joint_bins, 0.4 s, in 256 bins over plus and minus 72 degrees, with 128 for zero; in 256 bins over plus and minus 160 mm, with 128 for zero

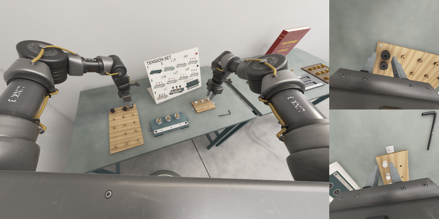R joints 89 14 -128 40 -62 28 14, 677 -307 57, 0 0 -100, -94 -33 0, 29. L joints 94 23 -123 77 -60 10 75, 598 256 59, 1 0 -100, -94 -33 -1, 43. Torso joints 810. Base. Camera 123 2 646, 59 2 -81, 3 -100 0

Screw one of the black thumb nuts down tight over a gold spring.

128 128 128 128 128 128 128 67 123 128 128 127 131 125 127 100 128 128 128 128
